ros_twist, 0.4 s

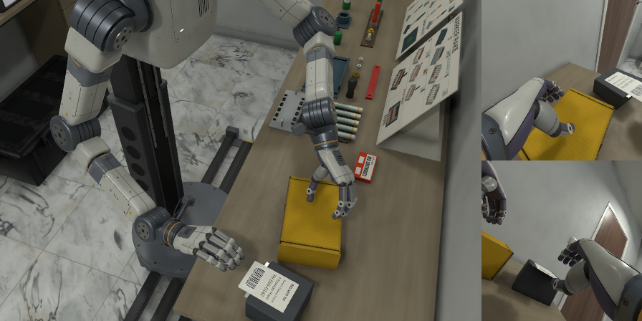R 450 -356 102, 91 -2 -42, 42 -1 91, 40, tips 15 19 124, 21 74 125, 4 74 125, -12 75 121, -28 77 109. L 569 -129 125, -2 -49 -87, -96 26 -12, 64, tips 15 -7 124, 21 -86 125, 4 -86 125, -13 -86 122, -27 -89 109. Base. Camera 720 -779 986, -34 58 -74, 86 51 0

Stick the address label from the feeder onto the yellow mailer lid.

right_twist: {linear: {x: 0.000, y: 0.000, z: 0.000}, angular: {x: 0.00, y: 0.00, z: 0.00}}
right_gripper: {position: 0.040}
right_thumb: {thumb_x: 0.000, thumb_y: 0.000, thumb_z: 0.000}
right_index: {index_x: 0.000, index_y: 0.000, index_z: 0.000}
right_middle: {middle_x: 0.000, middle_y: 0.000, middle_z: 0.000}
right_ring: {ring_x: 0.000, ring_y: 0.000, ring_z: 0.000}
right_little: {little_x: 0.000, little_y: 0.000, little_z: 0.000}
left_twist: {linear: {x: -0.047, y: -0.003, z: 0.001}, angular: {x: 0.50, y: -0.29, z: -0.97}}
left_gripper: {position: 0.064}
left_thumb: {thumb_x: 0.000, thumb_y: 0.000, thumb_z: 0.000}
left_index: {index_x: 0.000, index_y: 0.000, index_z: 0.000}
left_middle: {middle_x: 0.000, middle_y: 0.000, middle_z: 0.000}
left_ring: {ring_x: 0.000, ring_y: 0.000, ring_z: 0.000}
left_little: {little_x: 0.000, little_y: 0.000, little_z: 0.000}
cmd_vel: {linear: {x: 0.000, y: 0.000}, angular: {z: 0.000}}
